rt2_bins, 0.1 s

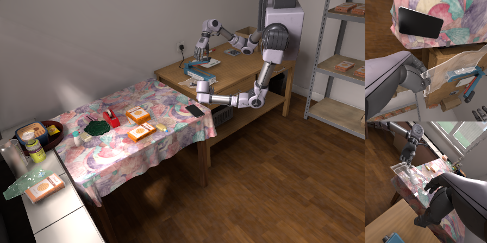R 468 -292 266, 0 0 -100, 38 92 0, 77, tips 15 1 124, 25 92 125, 5 93 125, -15 93 122, -38 92 108. L 422 -47 164, -5 -100 0, 0 0 100, 0, tips 17 -46 121, 21 -59 125, 5 -55 125, -11 -50 121, -29 -52 109. Base. Camera 174 1615 1064, 21 -79 -57, -98 -19 -9

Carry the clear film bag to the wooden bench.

0 128 128 128 128 128 128 51 128 128 128 128 128 128 128 128 128 128 128 128 128 128 128 128 128 128 128 128 128 255 128 128 128 128 128 128 128 128 128 128 128 128 128 128 128 114 121 125
